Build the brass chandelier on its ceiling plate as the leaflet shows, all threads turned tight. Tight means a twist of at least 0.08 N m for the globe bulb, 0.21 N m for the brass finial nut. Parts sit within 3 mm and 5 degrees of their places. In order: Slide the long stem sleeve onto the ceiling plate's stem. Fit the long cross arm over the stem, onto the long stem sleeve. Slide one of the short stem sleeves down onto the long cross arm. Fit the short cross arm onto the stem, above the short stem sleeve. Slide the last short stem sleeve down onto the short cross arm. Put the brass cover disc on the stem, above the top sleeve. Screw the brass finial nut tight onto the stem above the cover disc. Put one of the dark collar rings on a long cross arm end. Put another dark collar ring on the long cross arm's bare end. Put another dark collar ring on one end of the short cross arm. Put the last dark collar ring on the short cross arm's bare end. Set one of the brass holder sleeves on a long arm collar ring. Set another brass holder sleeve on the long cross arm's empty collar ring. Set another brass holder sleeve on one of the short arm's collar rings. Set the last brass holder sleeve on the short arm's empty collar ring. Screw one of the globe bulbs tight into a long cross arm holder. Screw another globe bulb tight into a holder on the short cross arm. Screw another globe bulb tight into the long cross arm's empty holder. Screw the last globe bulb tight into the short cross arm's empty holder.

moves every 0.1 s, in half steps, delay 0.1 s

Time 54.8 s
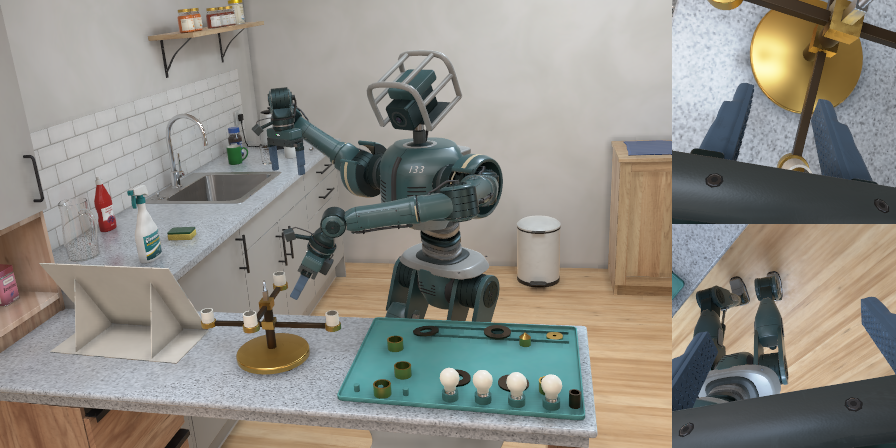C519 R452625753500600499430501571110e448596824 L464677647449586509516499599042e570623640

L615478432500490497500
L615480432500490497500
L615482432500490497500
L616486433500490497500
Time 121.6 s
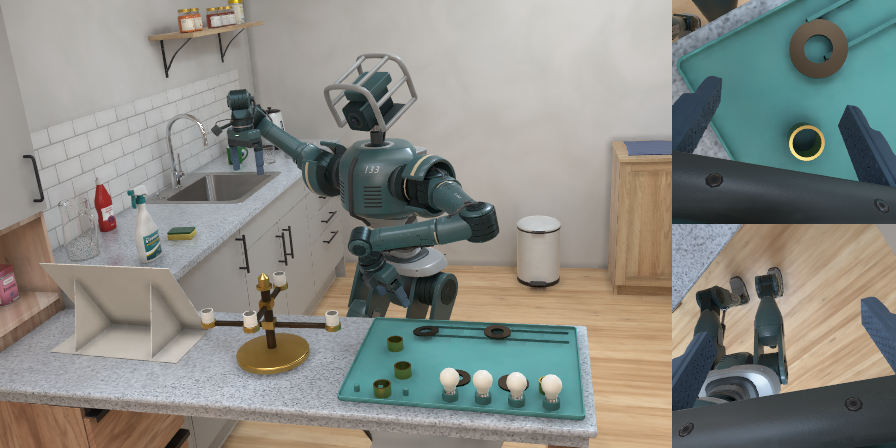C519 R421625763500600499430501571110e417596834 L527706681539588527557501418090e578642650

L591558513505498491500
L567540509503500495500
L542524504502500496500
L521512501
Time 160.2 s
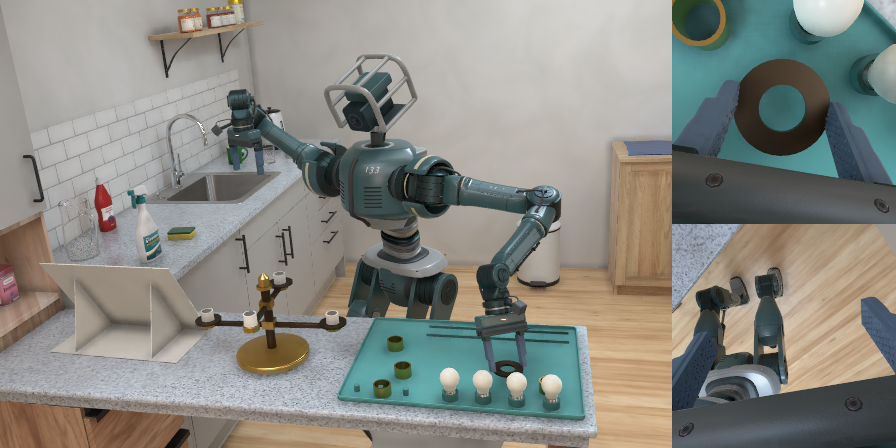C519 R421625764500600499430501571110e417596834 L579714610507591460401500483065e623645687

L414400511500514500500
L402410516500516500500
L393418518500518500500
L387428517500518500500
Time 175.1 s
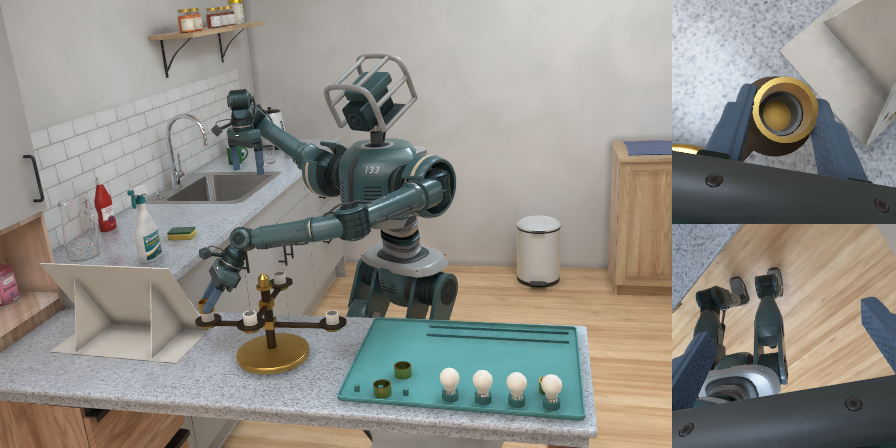C519 R421625763500600499430501571110e417596834 L392696676442579480467500594041e497643675

L502508499
L502510499
L500510500
L500510500
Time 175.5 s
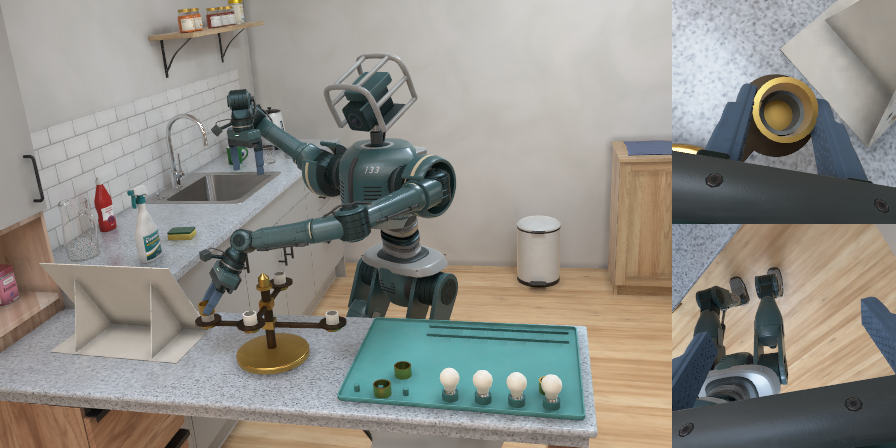C519 R421625763500600499430501571110e417596834 L392698676442579480467500594041e497644675

L500510500
L500510500
L500510500
L500510500
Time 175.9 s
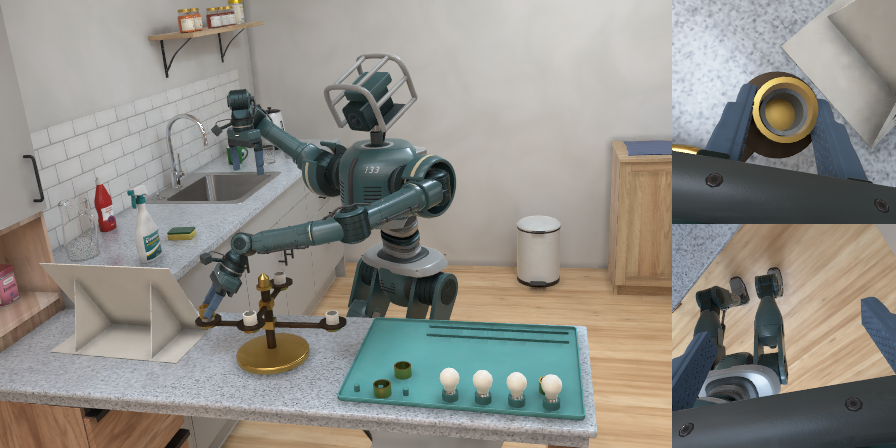C519 R421625763500600499430501571110e417596834 L392700676442579480467500594041e497645675

L500510500
L500510500
L500508500
hold
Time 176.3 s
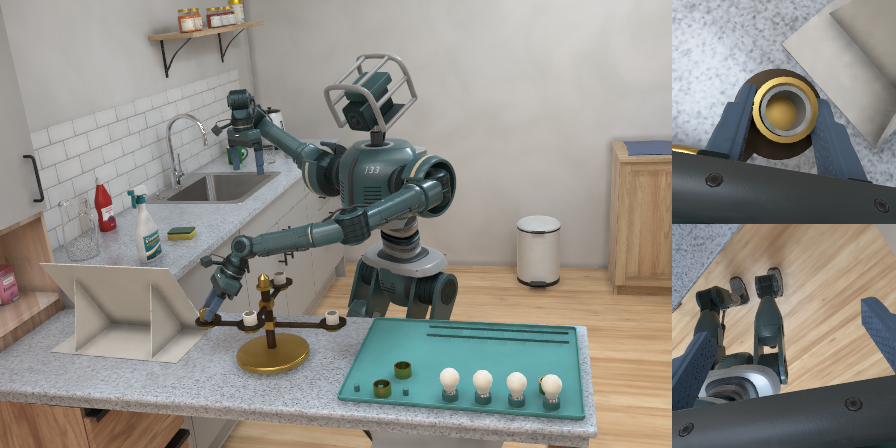C519 R421625763500600499430501571110e417596834 L392702676442579480467500594041e497646675

hold
L500502500502500499516
hold
hold
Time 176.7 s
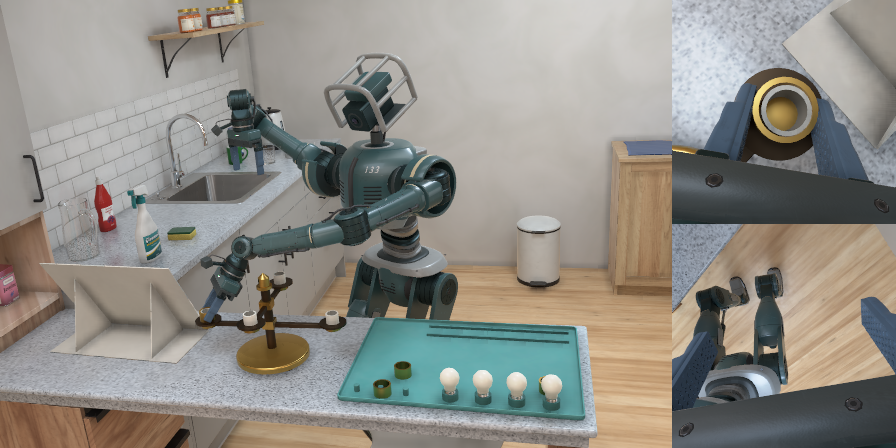C519 R421625763500600499430501571110e417596834 L392703676442579480467500594051e496646676

L500500500
L507488502
L522464505500498500500
L529430497500496500500
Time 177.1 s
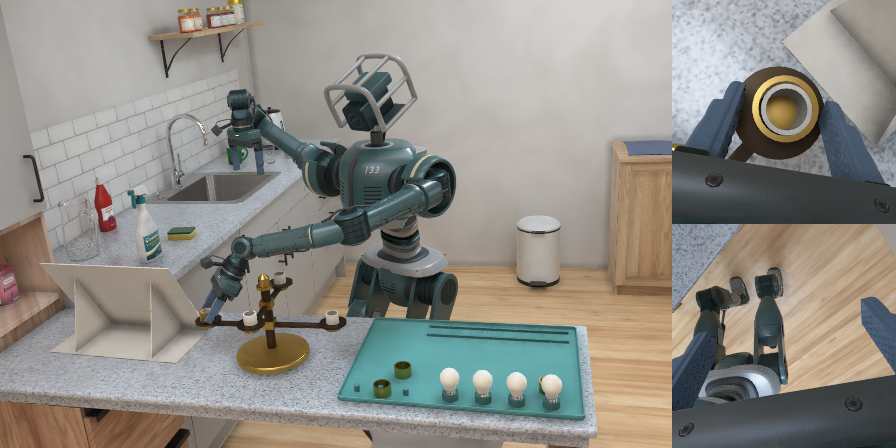C519 R420625763500600499430501571110e417596834 L393701676442579480467499594057e498644673

L524398482502494499500
L526382466503490495500e520428481
L535380451505486493500e529432479
L552394437505484493504e541442471
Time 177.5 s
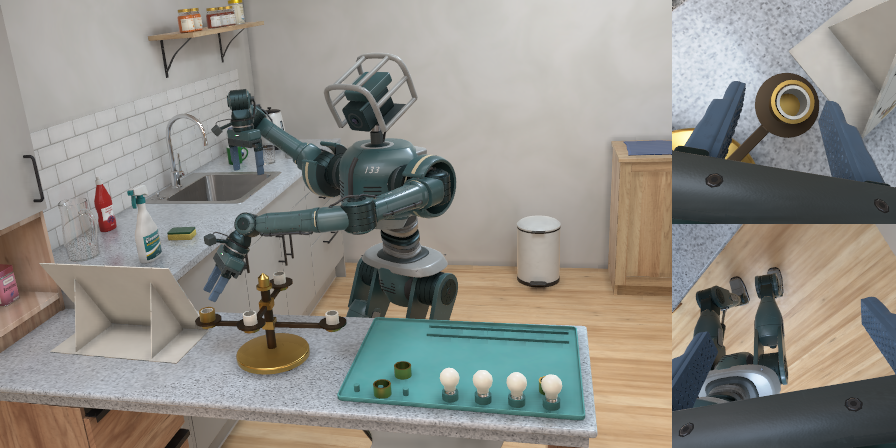C519 R420625763500600499430501571110e417596834 L399680671445581478461499592057e503631668

L567416424506484495500
L584446416506482495500
L595478411505480493500
L603506411503478495500
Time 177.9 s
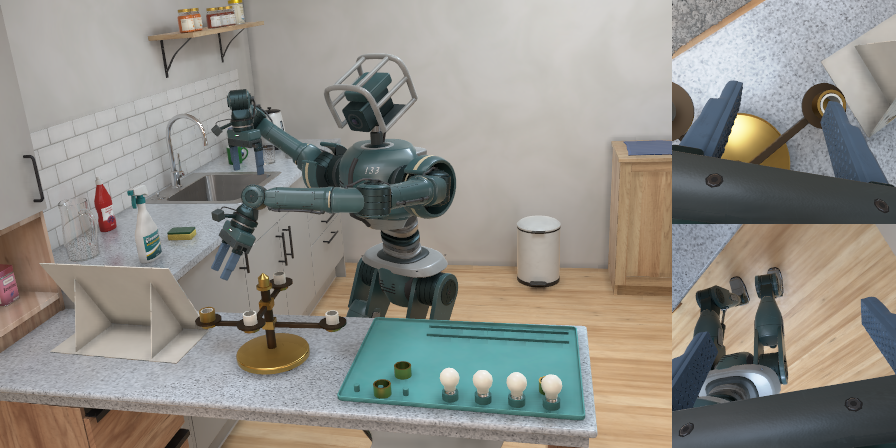C519 R421625763500600499430501571110e417596834 L414664655451583474449497586061e517624659

L605530414503478495500
L606548418505478493500
L604558425505476493500
L603564431503476495500
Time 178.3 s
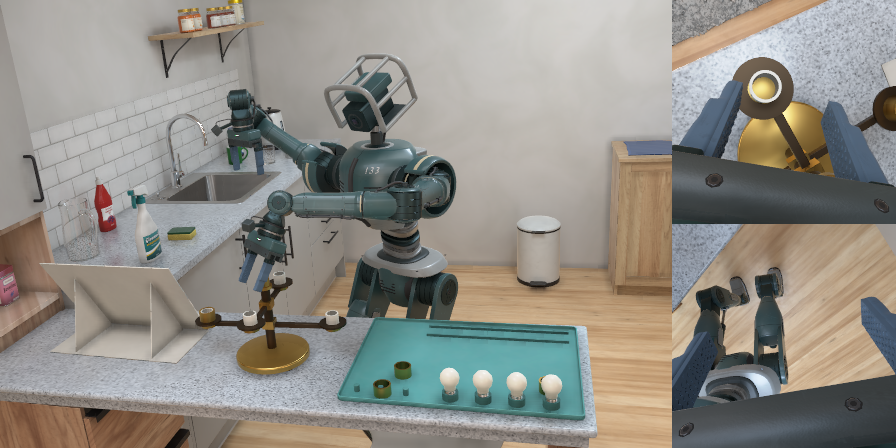C519 R421625763500600499430501571110e417596834 L436671637459586470436496577061e536628650

L603570436502476496500e583522481
L603572439502476496500e579522486
L602576442501476494500e576526492
L603578446501478494500e574530496
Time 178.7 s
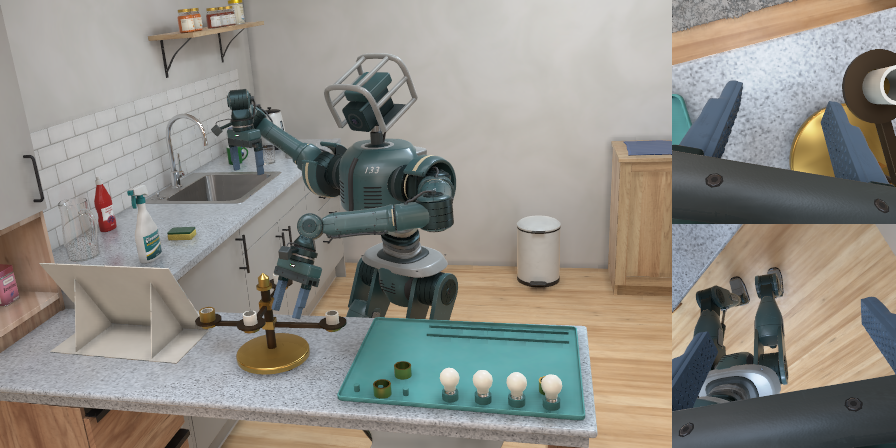C519 R421625763500600499430501571110e417596834 L458685624467587465423497564061e553633647

L604578451502480496500e575530500
L608576455500480497500e576524505
L610578461499480498500e574520509
L610572467499482498500e577520515
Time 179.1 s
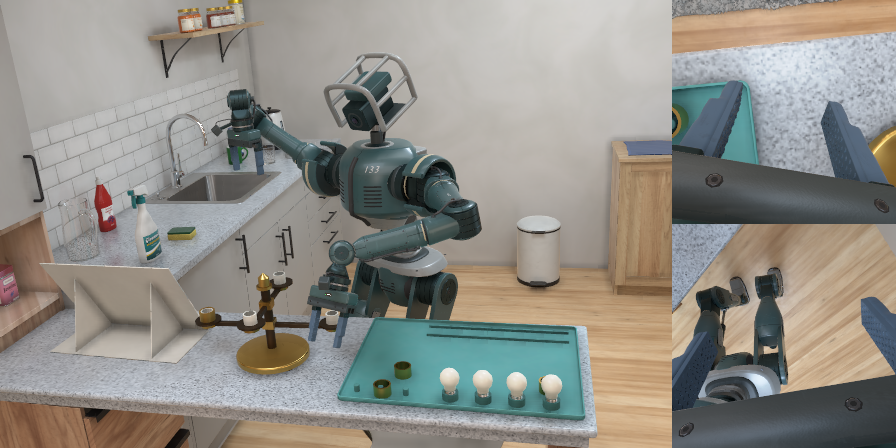C519 R421625763500600499430501571110e417596834 L481702614475588460415499552061e569639648

L612566475500486497500e578520519
L598554484500490497500e568510519
L572536493499492498500
L543518498
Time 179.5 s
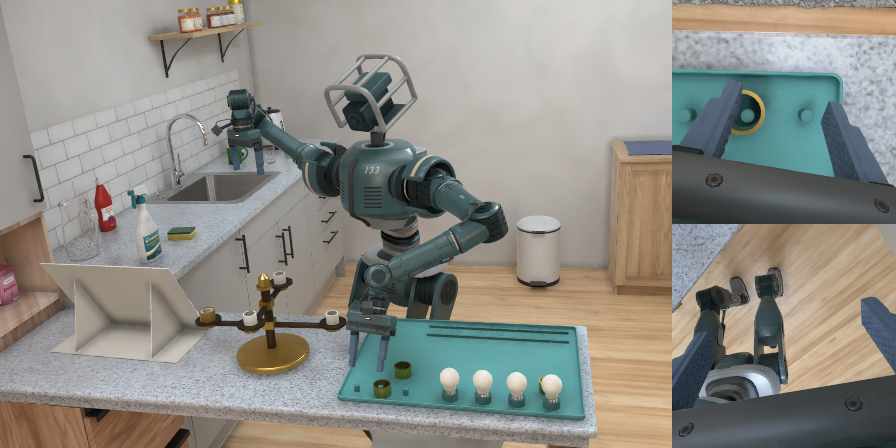C519 R421625763500600499430501571110e417596834 L502715610480588458410500544061e583642652

L521510501500498500500
L508504501
hold
hold
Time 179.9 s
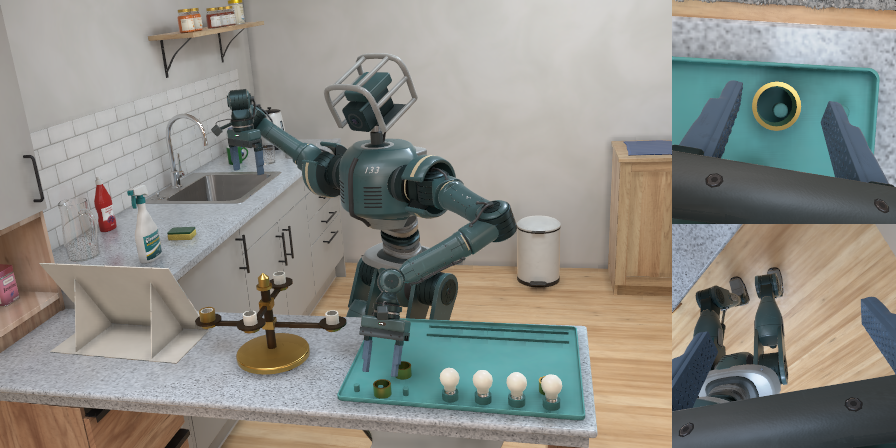C519 R421625763500600499430501571110e417596834 L507717610480588458409500542061e585642653

hold
L500520497
L502542496
L502554496
L500546497
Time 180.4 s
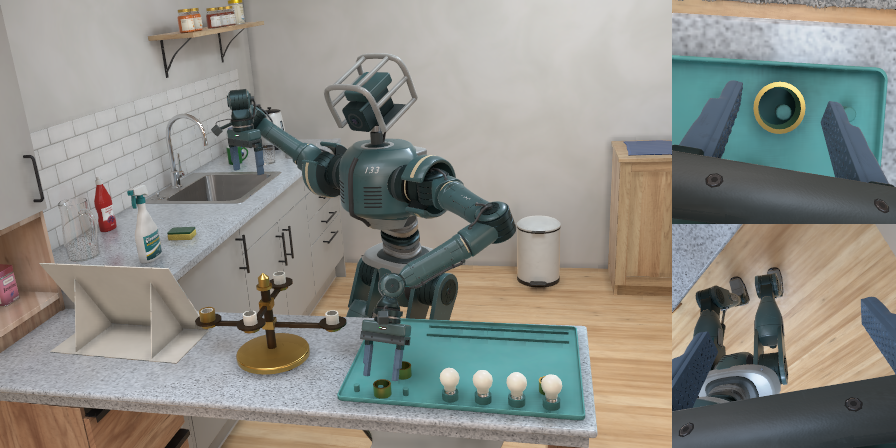C519 R421625763500600499430501571110e417596834 L507722609480588458409500542061e583644652

L500534500
L500520500
L500508500
hold
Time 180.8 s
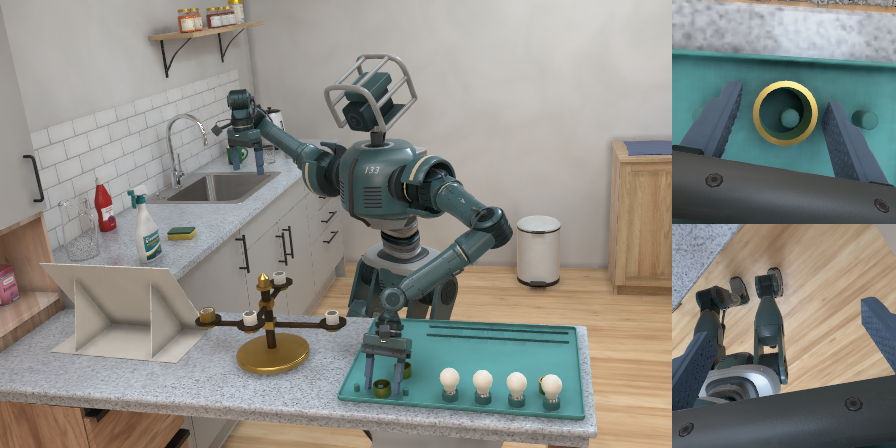C519 R421625763500600499430501571110e417596834 L507729609480588458409500542061e581646652

hold
L500500500500500500471
hold
hold
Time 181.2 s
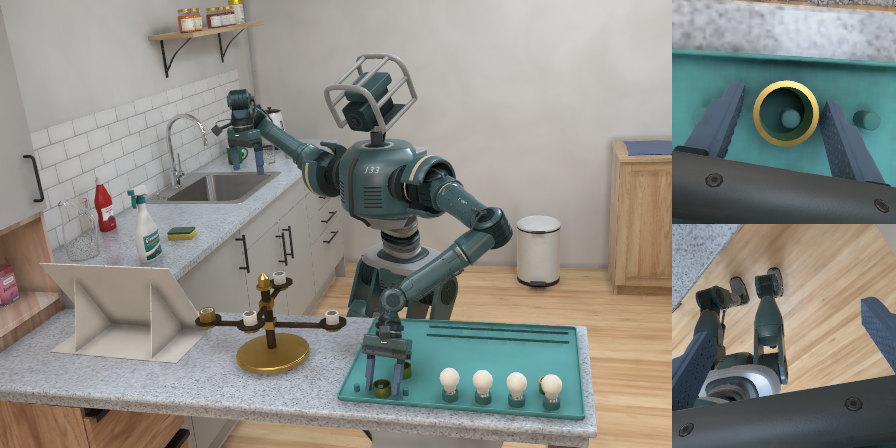C519 R421625763500600499430501571110e417596834 L507729609480588458409500542049e581646652

hold
hold
hold
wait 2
L500476500
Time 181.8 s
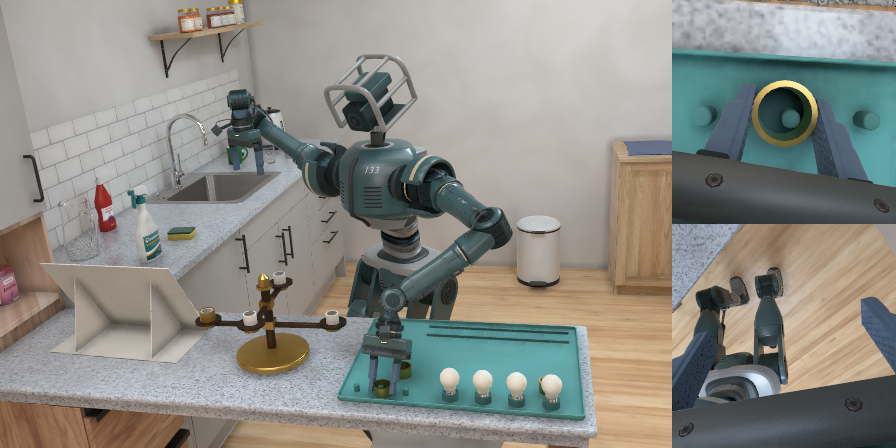C519 R421625763500600499430501571110e417596834 L507729609480588458409500543042e581646652

L498446504
L490416516500506500500
L480402535500512500500
L466402556500518500500
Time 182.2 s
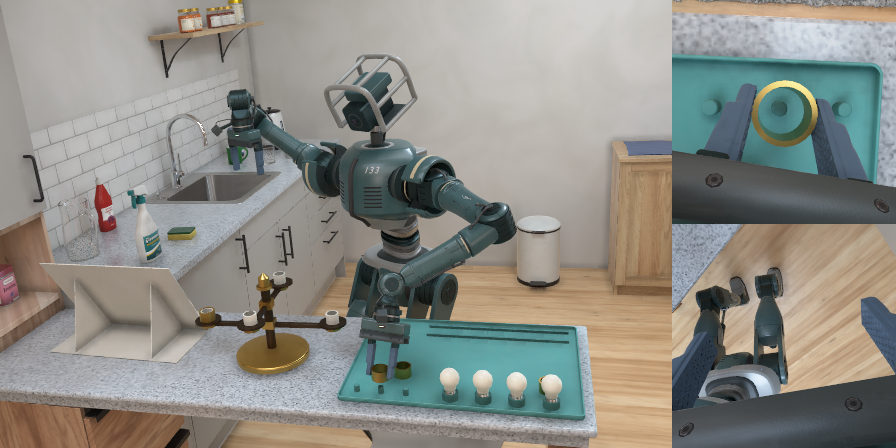C519 R421625763500600499430501571110e417596834 L505713613478588458411500546042e586642653

L456412572502522499500e500474497
L448422584502524499500e488476495
L443432591500524500500e475478492
L441446598500524500500
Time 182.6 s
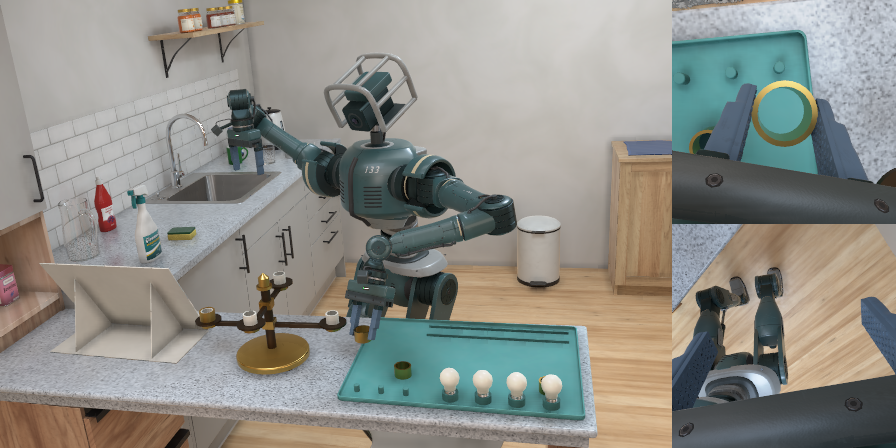C519 R421625763500600499430501571110e417596834 L494696630472588462420500560042e584637652

L440458601502524499500
L440476601502522499500
L444496595502518499500
L458510571500512500500
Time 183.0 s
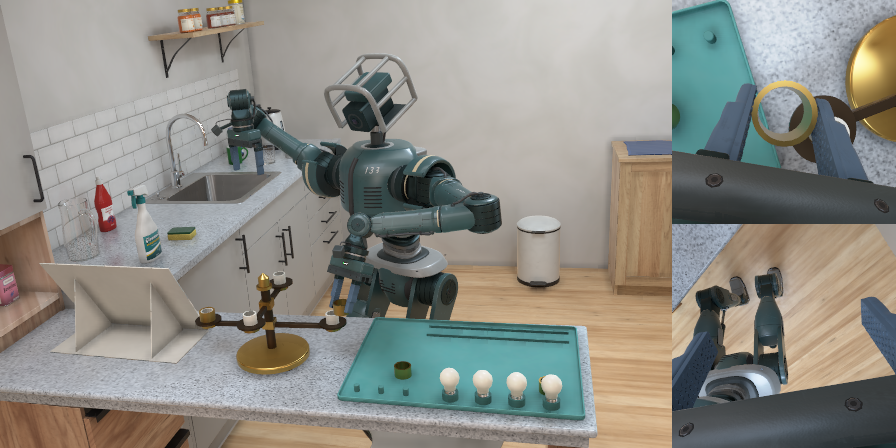C519 R421625764500600499430501571110e417596834 L482691650467589467430500572042e572635649

L473516543
L487514521501502502500e482498497
L495508509
hold
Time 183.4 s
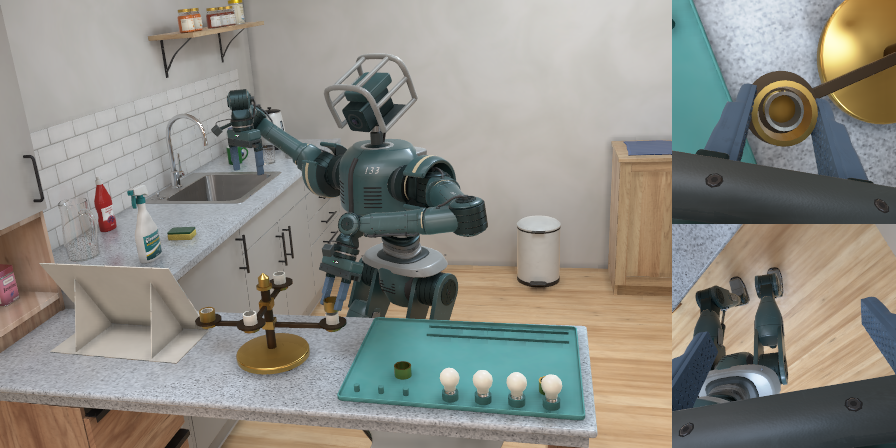C519 R421625763500600499430501571110e417596834 L478693657466589469432500574042e567635648

hold
L500500500
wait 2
L500502500
L498506501
L497510503
L497510503
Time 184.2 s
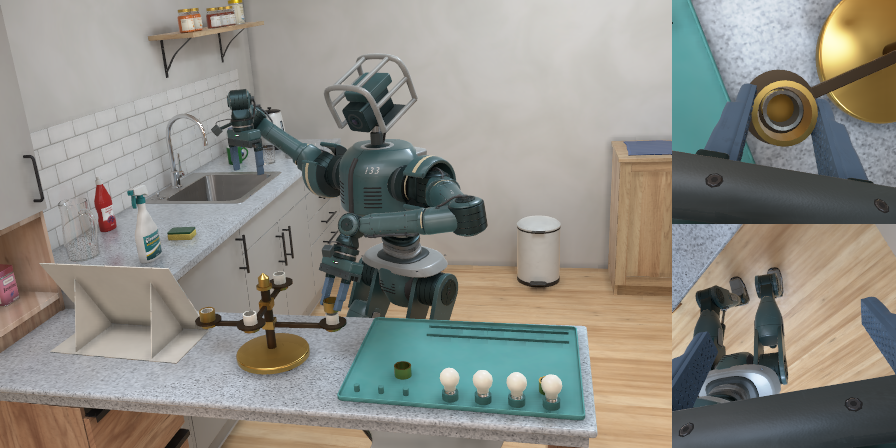C519 R421625763500600499430501571110e417596834 L478694657466589469432500574042e566636648

L500510503
L501510502
L500508500
L500506500
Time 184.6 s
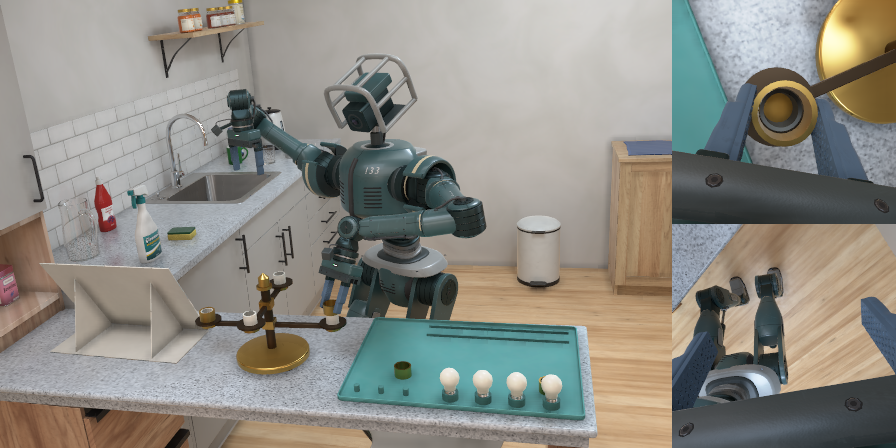C519 R421625763500600499430501571110e417596834 L478696657466589469432500574042e566637648

L500506500
L500508500
L500510500
L500510500
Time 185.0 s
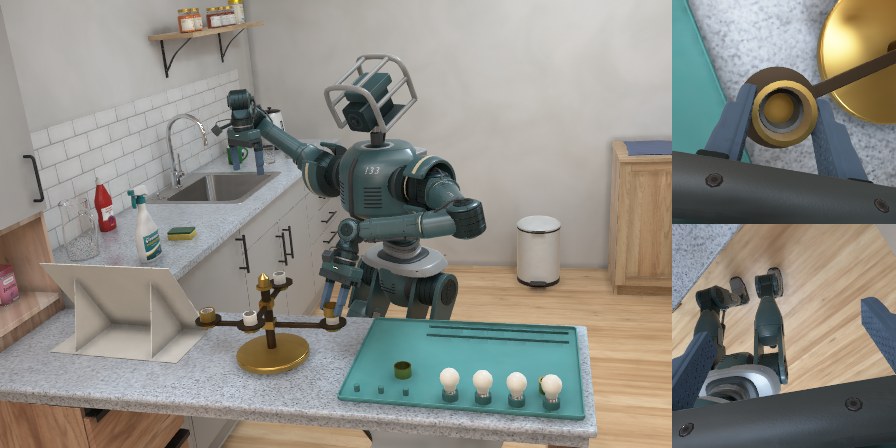C519 R421625763500600499430501571110e417596834 L478698657466589469432500574042e566637648

L500510500
L500512500
L500512500
L500512500
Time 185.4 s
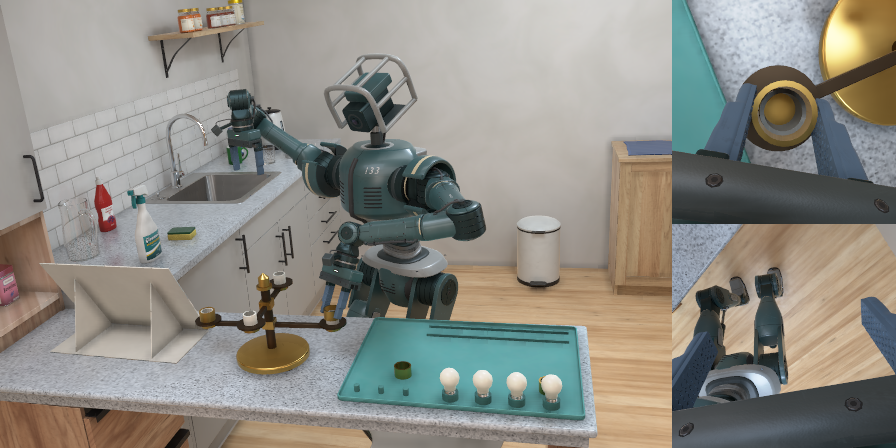C519 R421625763500600499430501571110e417596834 L478700657466589469432500574042e565639648

L500510500
L500510500
L500508500
hold
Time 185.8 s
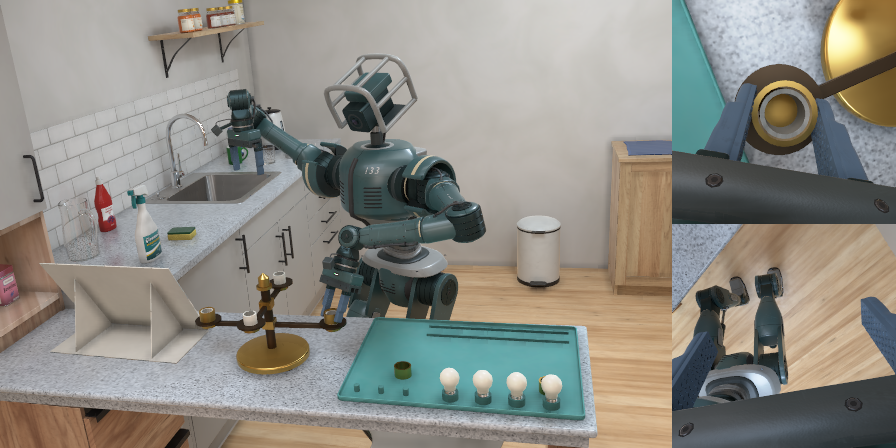C519 R421625763500600499430501571110e417596834 L478702657466589469432500574042e565639648

hold
hold
hold
L500502500500500500515
hold
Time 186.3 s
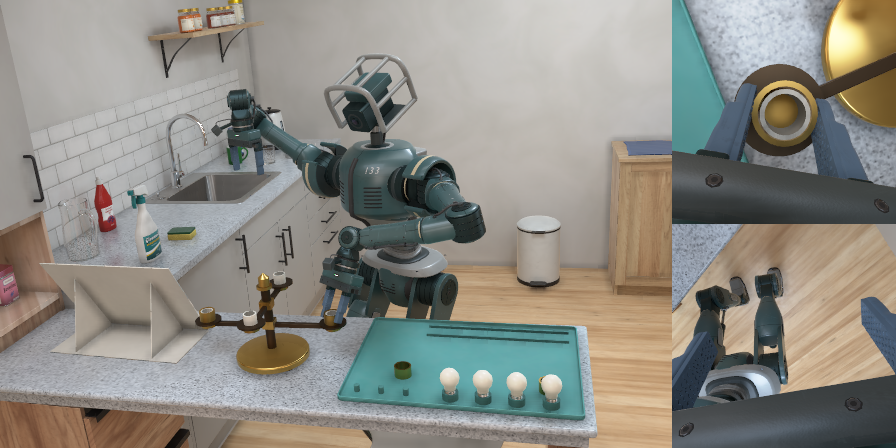C519 R421625763500600499430501571110e417596834 L478703657466588468432500574048e565639648

hold
L500500500
L507486505
L516460513
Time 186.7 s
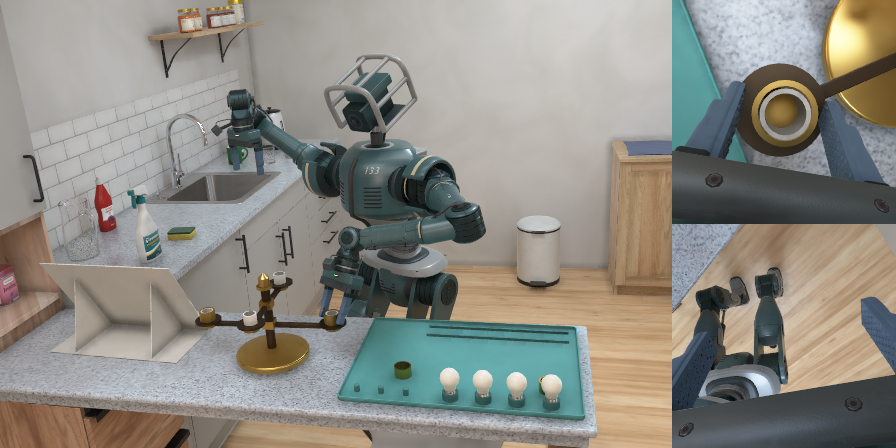C519 R421625763500600499430501571110e417596834 L478702658466588469432500574057e566639648

L541440505500498500504
L571436483500496500500
L595458455500494500500e616486534
L602496429500492500500
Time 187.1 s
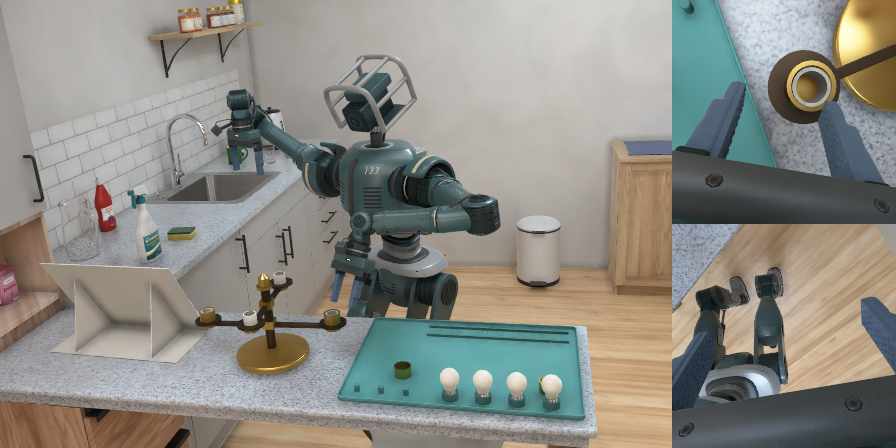C519 R421625764500600499430501571110e417596834 L491690654466588467430500572061e582636652

L599534416500492500500
L594560415500492500500
L583578421499490498500
L573590432499490498500
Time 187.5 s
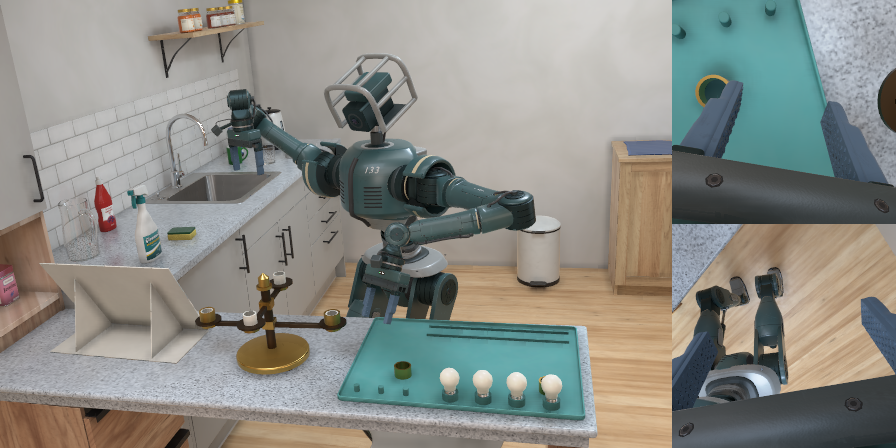C519 R421625764500600499430501571110e417596834 L511701637468588465426500567061e602639662

L556586449
L537566467500496500500
L520540483
L508520494
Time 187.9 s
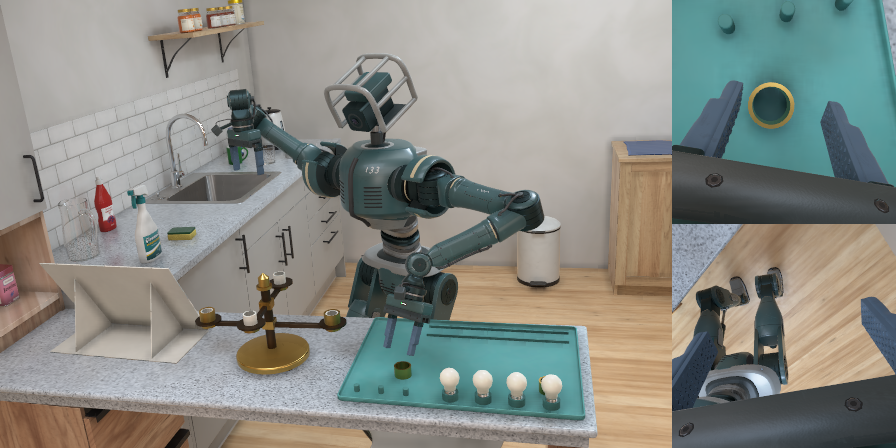C519 R421625763500600499430501571110e417596834 L520716630470589465424500565061e605640665

L503508497
hold
hold
hold
L499520498498498501500
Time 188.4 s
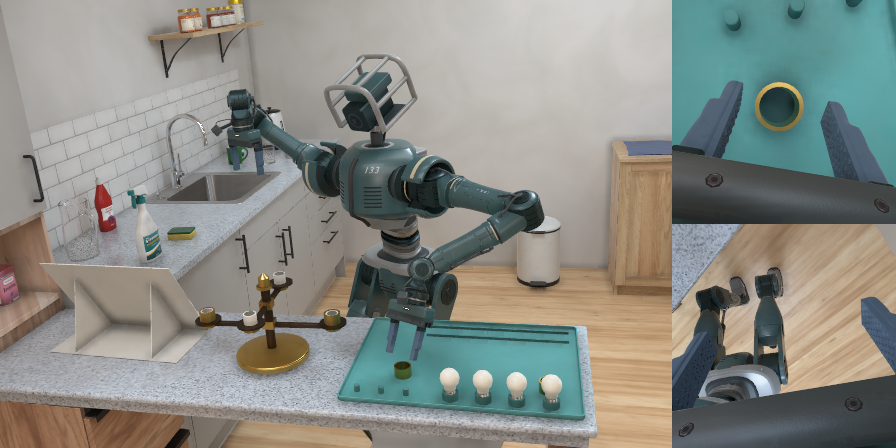C519 R421625763500600499430501571110e417596834 L520717629470589464424500565061e605640665

L499542498
L500552500
L500546500
L500532500
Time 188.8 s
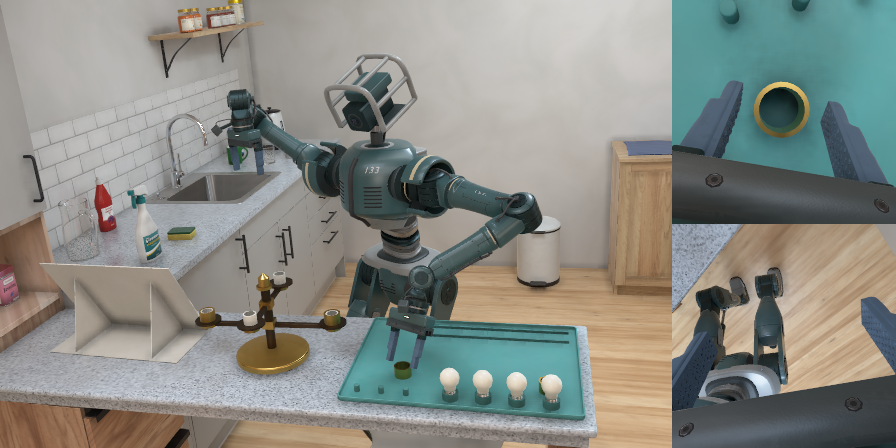C519 R421625763500600499430501571110e417596834 L520725629470588464423500564061e602642662

L500520500
L500510500
hold
hold
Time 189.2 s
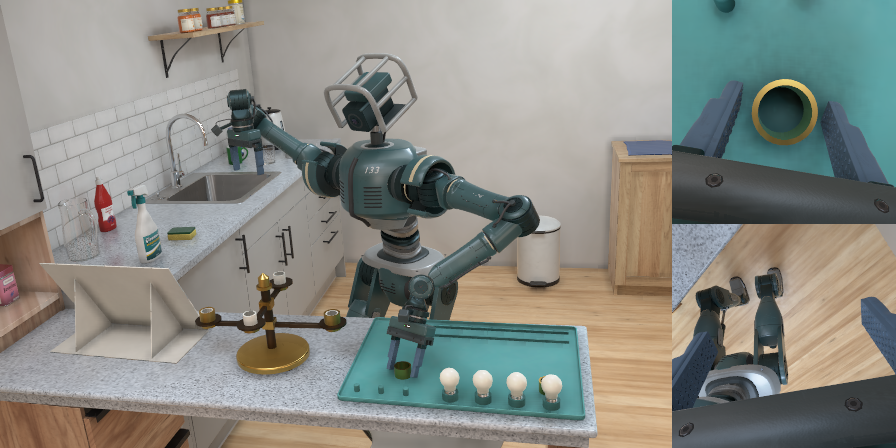C519 R421625763500600499430501571110e417596834 L520729629470588464424500564061e601643661

L500500500500500500471
hold
hold
hold
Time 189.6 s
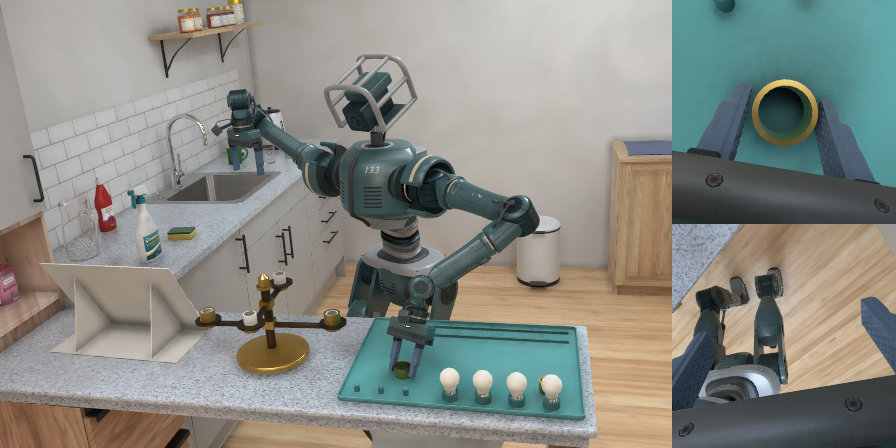C519 R421625763500600499430501571110e417596834 L520729629470588464424500564043e601643661

hold
hold
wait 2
L493472501500502500500
L483442501500504500500
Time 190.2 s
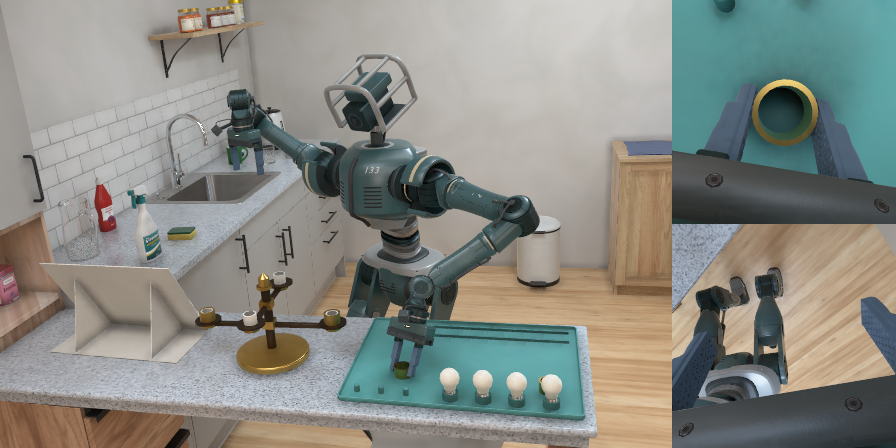C519 R421625763500600499430501571110e417596834 L520727629469588464424500565042e601642662

L458414503500510500500
L433402506500516500500
L410400507500520500500e455482467
L398408509500522500500e436478460
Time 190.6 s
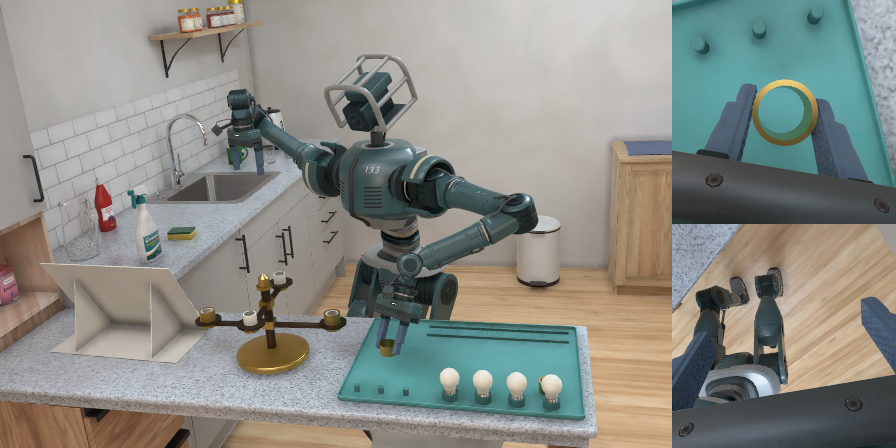C519 R421625763500600499430501571110e417596834 L507708630466588467431500572042e597640659

Re500498500 L390416508500526500500e422476458
L384426510500528500500e410478460
L378430509501528502500e404474465
L377436511501528502500
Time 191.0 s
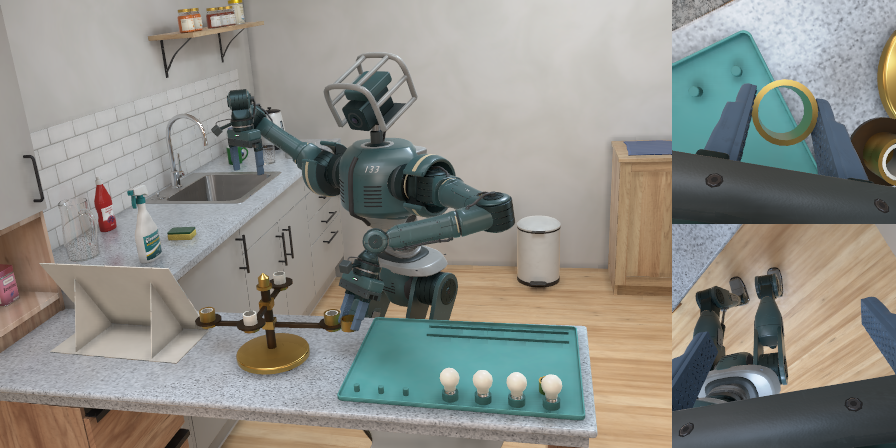C519 R421625763500600499430501571110e417596834 L483691632461588475446500584042e579635651

L375442509498530501500
L374446510498528501500
L371454510500526503500
L368460510500524503500
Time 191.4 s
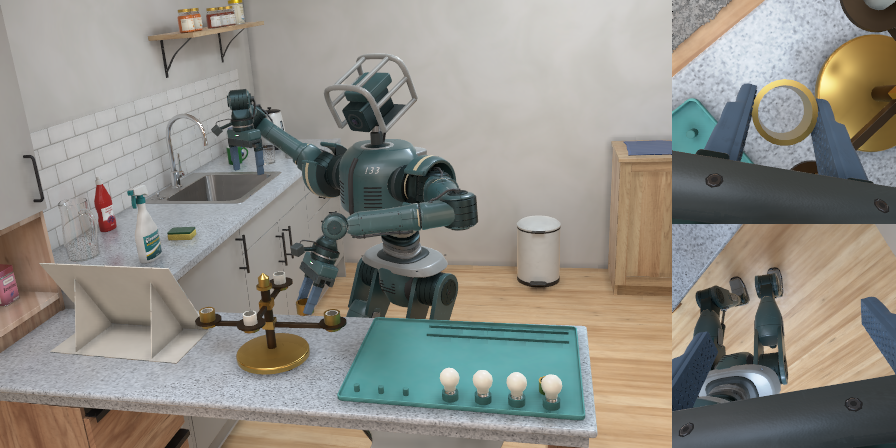C519 R421625763500600499430501571110e417596834 L456680634456588483464500593042e555630648

L371472510500522500500
L380482508498518501500
L411502506498512501500
L444516502500506503500
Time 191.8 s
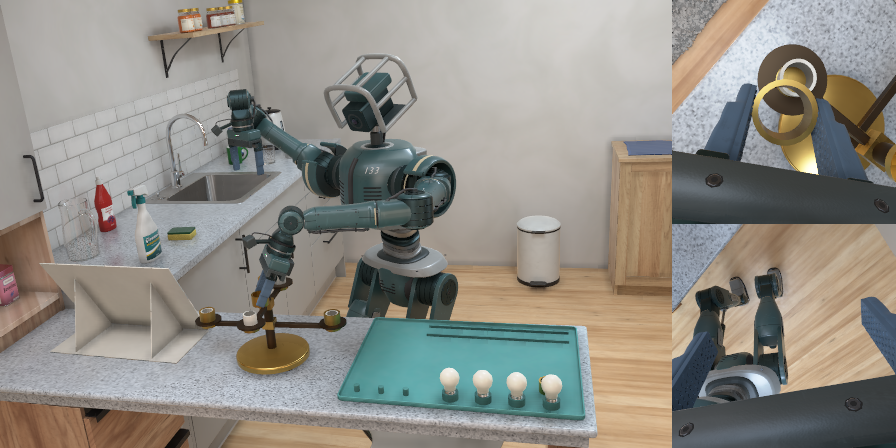C519 R420625764500600499430501571110e417596834 L432676636454588489477500597042e531630652

L475518498
L490510498498502501500
hold
hold
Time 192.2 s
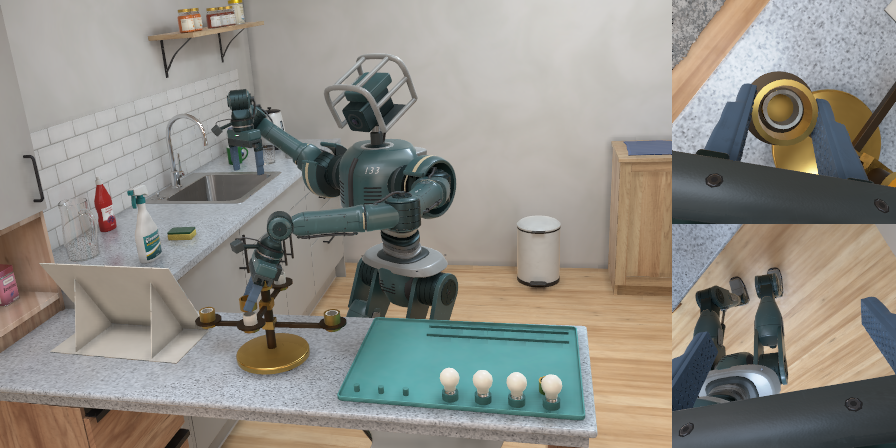C519 R421625763500600499430501571110e417596834 L428678636453588490479500598042e528632653

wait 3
L500502500
L498504501
L500508503
L500512503
